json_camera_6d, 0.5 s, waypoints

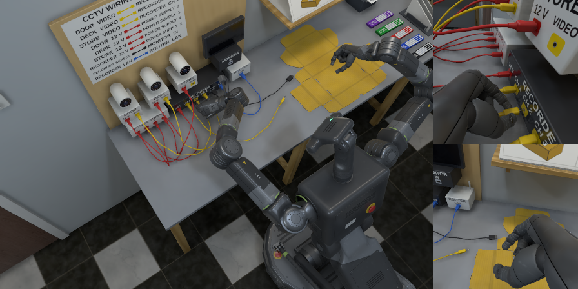R 478 -313 1476, -42 55 72, -35 -83 43, 14, tips 15 26 125, 15 67 125, 6 43 74, -10 40 66, -21 39 60. L -78 -184 1670, -40 -18 90, 81 -53 25, 0, tips 16 -36 124, 16 -58 125, 7 -45 63, -10 -43 56, -22 -42 51. Base. Camera 2246, -3 -45 -89
{"right": {"position": [0.478, -0.313, 1.476], "rotation": [-0.841, 0.071, -0.536, -0.346, -0.833, 0.433], "gripper": 0.014, "thumb": [0.015, 0.026, 0.125], "index": [0.015, 0.067, 0.125], "middle": [0.006, 0.043, 0.074], "ring": [-0.010, 0.040, 0.066], "little": [-0.021, 0.039, 0.060]}, "left": {"position": [-0.078, -0.184, 1.670], "rotation": [-0.434, -0.826, -0.360, 0.809, -0.533, 0.247], "gripper": 0.000, "thumb": [0.016, -0.036, 0.124], "index": [0.016, -0.058, 0.125], "middle": [0.007, -0.045, 0.063], "ring": [-0.010, -0.043, 0.056], "little": [-0.022, -0.042, 0.051]}, "base": [0.000, 0.000, 0.000]}

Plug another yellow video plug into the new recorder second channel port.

{"right": {"position": [0.478, -0.313, 1.476], "rotation": [-0.842, 0.072, -0.535, -0.346, -0.833, 0.432], "gripper": 0.014, "thumb": [0.014, 0.026, 0.124], "index": [0.015, 0.067, 0.125], "middle": [0.006, 0.043, 0.074], "ring": [-0.010, 0.040, 0.066], "little": [-0.021, 0.039, 0.060]}, "left": {"position": [-0.081, -0.191, 1.672], "rotation": [-0.503, -0.776, -0.382, 0.763, -0.606, 0.226], "gripper": 0.000, "thumb": [0.020, -0.064, 0.111], "index": [0.022, -0.029, 0.110], "middle": [0.006, -0.045, 0.063], "ring": [-0.010, -0.043, 0.056], "little": [-0.022, -0.042, 0.051]}, "base": [0.000, 0.000, 0.000]}
